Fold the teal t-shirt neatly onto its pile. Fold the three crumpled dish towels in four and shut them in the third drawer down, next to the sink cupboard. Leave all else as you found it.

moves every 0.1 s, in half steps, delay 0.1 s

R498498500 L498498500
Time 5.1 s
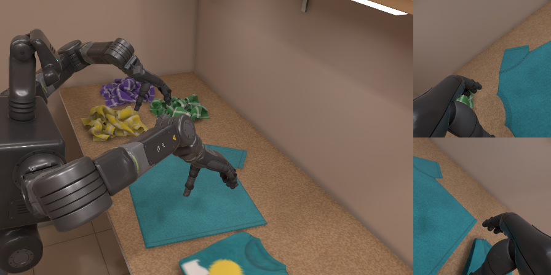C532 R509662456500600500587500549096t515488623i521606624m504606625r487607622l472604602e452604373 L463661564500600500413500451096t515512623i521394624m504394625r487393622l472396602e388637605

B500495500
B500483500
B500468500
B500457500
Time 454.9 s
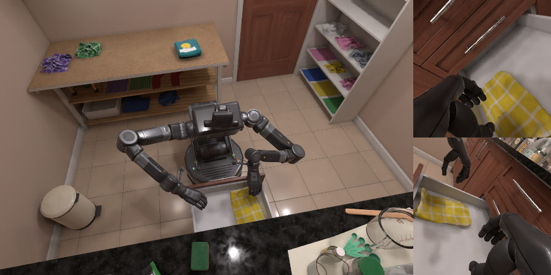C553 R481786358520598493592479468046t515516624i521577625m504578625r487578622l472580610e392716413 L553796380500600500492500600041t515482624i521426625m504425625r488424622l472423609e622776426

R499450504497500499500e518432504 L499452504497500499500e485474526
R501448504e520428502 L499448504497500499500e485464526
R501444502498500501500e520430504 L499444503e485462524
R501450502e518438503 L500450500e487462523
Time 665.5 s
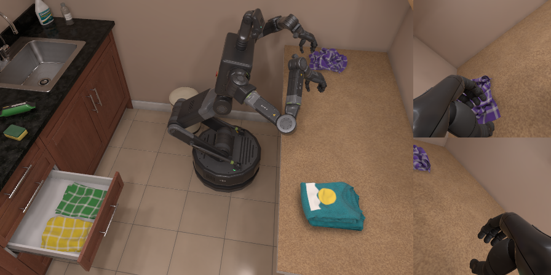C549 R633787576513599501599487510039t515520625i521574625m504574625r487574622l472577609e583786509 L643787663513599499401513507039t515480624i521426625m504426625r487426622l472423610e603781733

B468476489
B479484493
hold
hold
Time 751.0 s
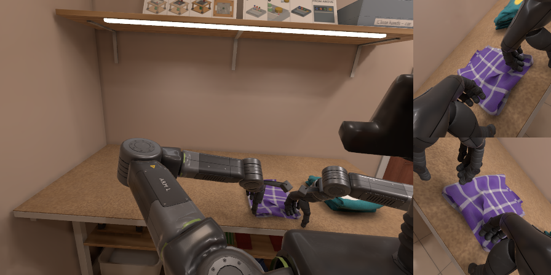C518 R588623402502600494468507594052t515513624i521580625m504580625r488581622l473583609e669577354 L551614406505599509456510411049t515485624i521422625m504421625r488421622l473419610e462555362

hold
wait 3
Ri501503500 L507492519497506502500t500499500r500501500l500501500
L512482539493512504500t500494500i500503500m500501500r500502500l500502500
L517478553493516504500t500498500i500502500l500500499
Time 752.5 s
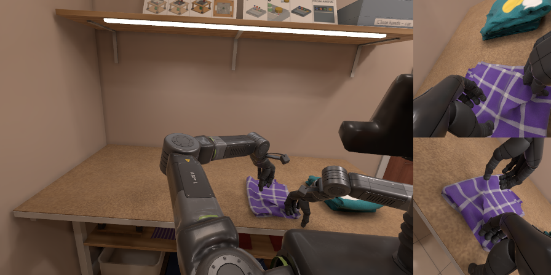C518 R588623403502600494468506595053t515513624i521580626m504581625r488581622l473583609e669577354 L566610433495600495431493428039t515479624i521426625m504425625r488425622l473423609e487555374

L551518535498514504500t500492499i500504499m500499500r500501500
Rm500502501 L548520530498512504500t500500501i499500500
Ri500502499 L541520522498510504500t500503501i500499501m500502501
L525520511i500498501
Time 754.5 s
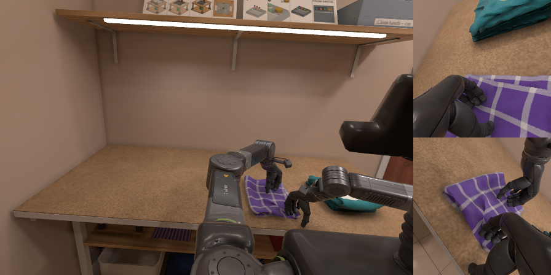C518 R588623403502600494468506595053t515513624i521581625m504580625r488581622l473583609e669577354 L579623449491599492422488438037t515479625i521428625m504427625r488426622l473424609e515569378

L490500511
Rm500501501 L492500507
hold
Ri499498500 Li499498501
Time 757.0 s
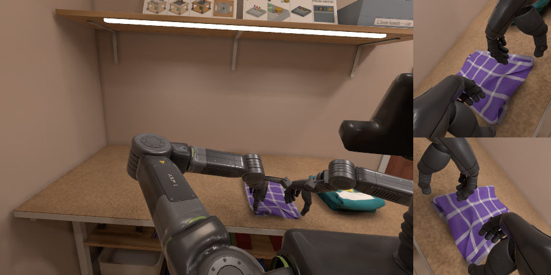C518 R589616410498600505460495591054t515512624i521581625m504581625r488582622l473584609e672576352 L555616412503600505450506414053t515487625i521419626m504419625r488418622l473416609e467552365

R499498498
Rt500499500i500501500m500501500r500501500l500501500 L501500497t500502500m500499500r500499500l500499500
R499508498 L499508498
R497518499t500498500i500502500m500502500r500502500l500502500 L497518499t500502500i500498500m500498500r500498500l500498500
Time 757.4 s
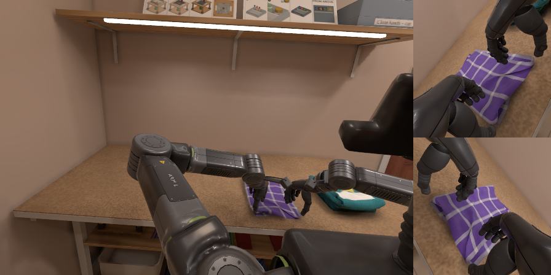C518 R589616410498600505460495591055t515512624i521581625m504582625r488582622l472584609e672576352 L555616412503600505450506414055t515488625i521418626m504418625r488418622l472415609e467552365

R498524501 L498524501l500499500
R498522501 L498524501
R500518500 L498518501
R501512497 L499512498
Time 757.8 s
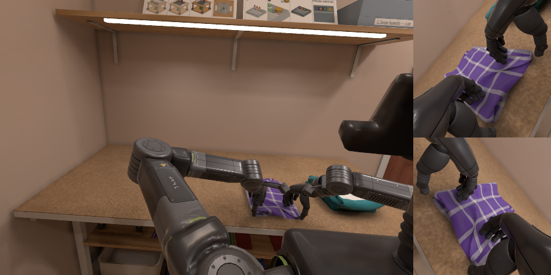C518 R589621410498600505460495591057t515511624i521583625m504583625r488583622l472586609e671578352 L554621412503600505450505414057t514489625i521417626m504417625r487416622l472414609e467555365

R501508497 L499508498
R499508498 L499508498
R500510500 L499510498
R500510500t500502500i500498500m500498500r500498500l500498500 L500508500t501498500i500501500m500502500r500502500l500502500
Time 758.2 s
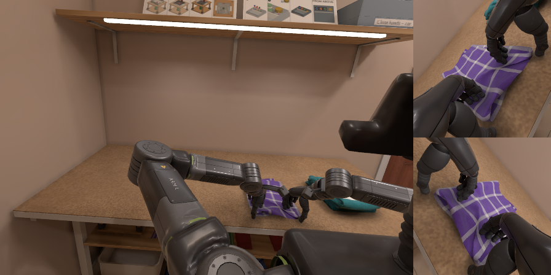C518 R589624410498600505460495591058t515510624i521583625m504583625r488584622l472586609e671580352 L554624412503600505449506414058t514489625i521417626m504417625r487416622l472414609e467557366

Rt500505500m500499500r500494500l500494500 L500508500t501497500m500501500r500505500l500505500
R498506501t501511500i499495500m500498500l500494500 L501508502t501491500i500503500m500502500
R498506504500498500500t501518498i499492499m500496499 L502508503t502483498i500507499m500504499l500503500
R499506505501498502500t502518498m500496500r500498500l500498500 L503508505502502499500t502482498
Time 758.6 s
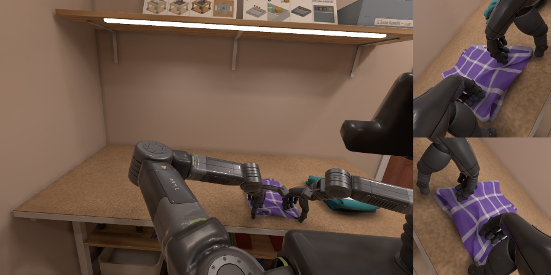C518 R589624411498600505460495591053t515513624i521579625m504582625r488578622l473580609e671580352 L554624413503600504449505414056t514490625i521419626m504418625r488421622l473419609e467557366

R499506505t502520497i500491499m500493500r500496500l500496500 L503508505t502477497i500508499m500506500r500503500l500503500
R499504503t501514497i500491499m501493500r500494500l500494500 L502506503i500507499m500506500r500505500l500505500
R498504501t500509498i500492499m501493500r500493500l500494500 L502506503503500498500t501483496i500510498m500508499r500507500l500506500
R500504500500500500500t500502500m500494500r500494500l500494500 L503504501i500510499m500507500r500507500l500507500
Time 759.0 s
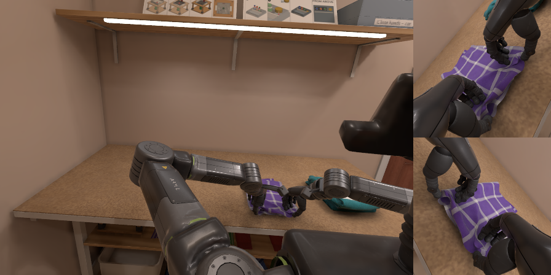C518 R588624412497600506459493591025t517533622i521571624m504575624r488574622l473576609e671581352 L555624414503600505449506414029t516470622i521426625m504424624r488424622l473422609e468558366

R499504498t499498501i500498500r500495500l500495500 L502504499t500495499i500507500m500506500r500506500l500506500
R499504498500498500500i500498500m500496500r500496500l500496500 L502502499i500505500r500505500l500505500
R498504501r500497500l500497500 L500504500500502500500t500500501m500504500r500505499l500504500
R498504501500500500500t500501500i500498500m500496500 L500504500t499502501l500504500
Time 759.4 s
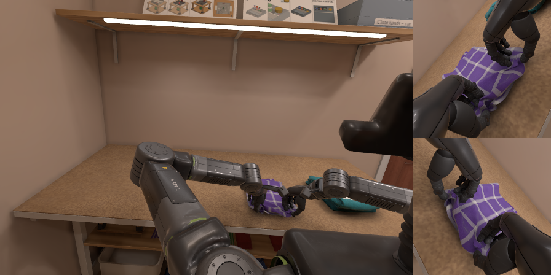C518 R588624413497600507458492591019t516534622i521566624m504571624r488566622l473569609e671581352 L556624415504600507449508415014t516462621i521433624m504431624r488433622l472431609e468558367

R498504501501500502500t500506499i500497500m500496500r500499500l500498500 L502504499500502500500m500503500r500503500
R498504501501498502500t500509498i500496500m500496500r500499500 L502504499t500500501i500503500r500502500l500502500
Rt501512497i500494499m500495500r500498500l500498500 L502504499502502499500t500497500i500504500m500503500r500502500
R499504503502498499500t501511496i500493498m500495499r500497500l500498500 L502504499t501494499i500505500m500503500r500502500l500502500
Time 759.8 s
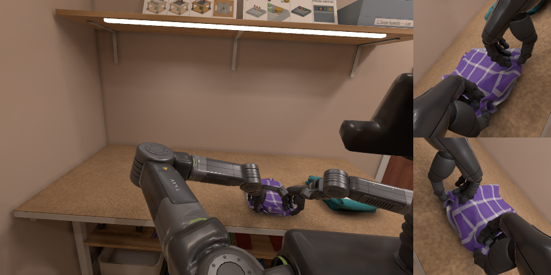C518 R587624414496600508458491590012t516537622i520563624m504567624r488565622l473566609e671581352 L556624416505600508448509415013t516463622i521436624m504434624r488436622l472434609e468559367

R498504501503498501500t500509497i500494498m500495499r500497500l500497500 L502504499502502499500t501490497i500507499m500505500r500503500l500503500
R500502500i500495499m500495499r500497500l500497500 L502504499t501490496i500507498m500505499
R500502500501498502500t500506498e502496499 L502504499500502500500t501491497i500507498m500505499r500503500l500503500
Rt500507498i500495499r500498500l500498500 L501504502500502500500t500492497i500507498
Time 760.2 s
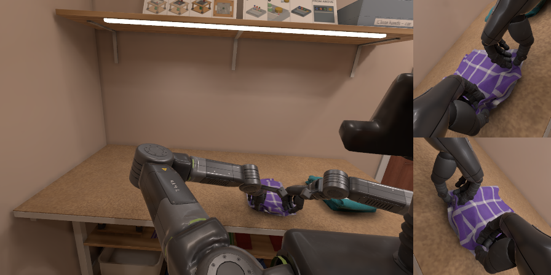C518 R587624414496599510457489590003t517543620i521559623m504562623r488562622l473563609e671582352 L556624416506599509447511416005t517458621i521439624m504438624r487439622l472437609e467559367

R500502500502498499500t500508497i500494498m500497500r500498500l500498500 L503502501502502499500t500492497i500507498m500503499r500502500l500502500
R499502503503498501500r500498500l500498500 L502502499502502499500t501491497i500507498m500503500r500502500
R498502504501498502500t500508497i500493498r500498500 L502502499l500501500e500496500
Rt500509497m501498500l500499500 L503502501500502500500t501490497i500507498m500503500r500502500l500501500
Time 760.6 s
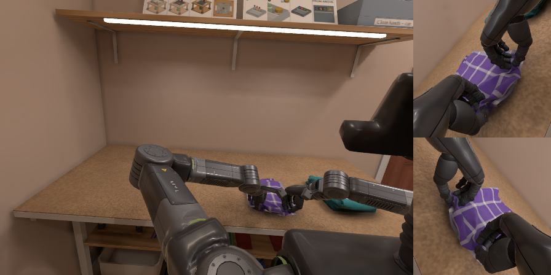C518 R587624415495599511455488589001t517543620i521559624m504559623r488559622l473561609e671581352 L557624417507599510446512417001t516457621i521441624m504441623r487441622l472439609e467560367

R499502503500498500500l500499500 L504502502502502499500t501490496i499508498l500502500
R498500504503498501500t500510497i499492498m500498500r500498500l500498500 L503502501502502499500t501490496m500503499r500502500
Rm500498500 L501500502t501489495i499509497l500502500
R498500501t500510496m500497499 L501500502500502500500m501503499
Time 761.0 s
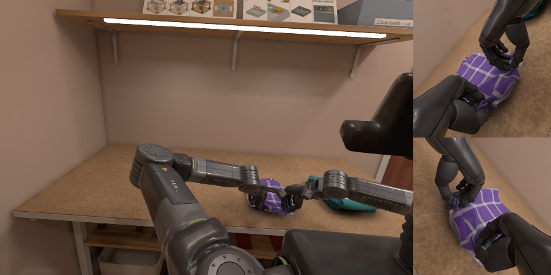C518 R586624416494599512454486588000t517543621i521559624m504559624r488557622l473559609e671581352 L557624417508599511445514418000t516456621i520441624m504443624r487444622l472441609e468559367

R498502501500498500500t500511495i500490497r500498500l500499500 Lr500501500
Rm500497499l500499500
Rl500499500 Lm500503499
Li500509497
Rt500512495m500497499l500499500
Ll500501500
hold
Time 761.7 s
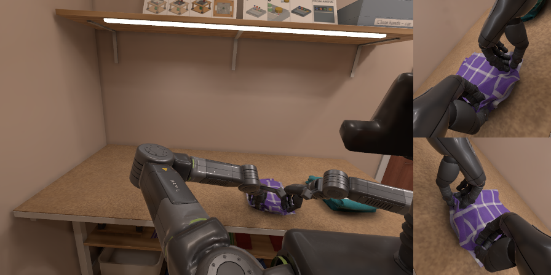C518 R586624416494599512454486587000t517543621i521558625m504558624r488555622l473557609e671581352 L558624418508599511444514418000t516456621i521441624m504443624r487445622l472443609e468559367

hold
Rm500497499
hold
R500496500501502502500 L500496500502500499500
R501490502503502501500 L501490502503498498500
R504484502505502501500i499490497 L499482503503498498500
R504476502507502503500 L498476501505498497500
R503474501505504504500t500513495m500496499r500499500 L498472501505496497500
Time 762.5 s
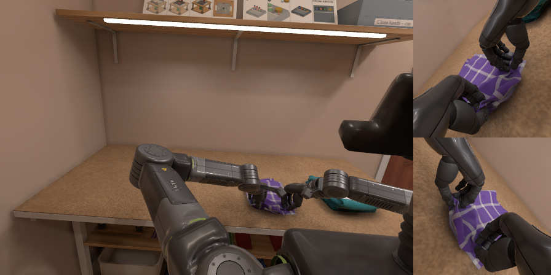C518 R586622417493599514455484588000t517543621i521558625m504557624r488555622l473557609e671581352 L558622419509599513445516418000t516456621i521441624m504443624r487445622l472443609e467559366

R501472502507504503500l500499500 L499474503505496497500
R502474503507502503500i500490496 L498474504507498496500
R502476503505502501500t501514495i500489496r500499500l500499500 L498476504507498496500
R501478502504504502500m501496498l500499500 L499478503505496497500
